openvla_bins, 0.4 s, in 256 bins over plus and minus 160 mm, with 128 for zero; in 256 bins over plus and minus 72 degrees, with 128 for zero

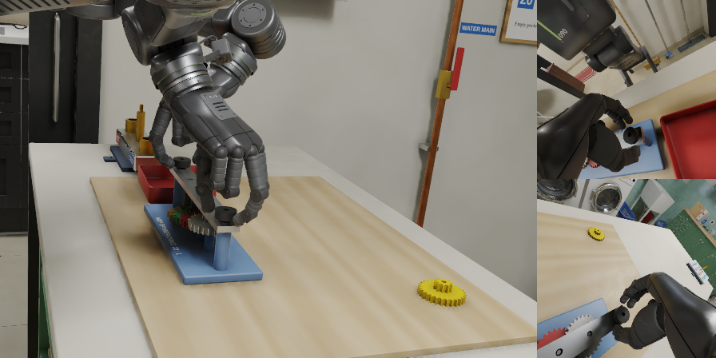R -50 33 787, -10 95 28, 84 23 -49, 35, tips 15 22 125, 23 72 126, 6 72 126, -10 40 66, -21 39 59. L -128 -33 987, -11 96 26, 82 -7 57, 36, tips 15 -21 124, 24 -72 125, 6 -72 125, -10 -40 66, -21 -39 59. Base. Camera 355, 10 -96 -28

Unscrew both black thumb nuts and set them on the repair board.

128 128 128 125 159 137 93 128 128 128 128 128 128 128 128 128 128 128 128 128 128 128 128 128 128 125 160 137 95 128 128 128 128 128 128 128 128 128 128 128 128 128 128 128 128 128 128
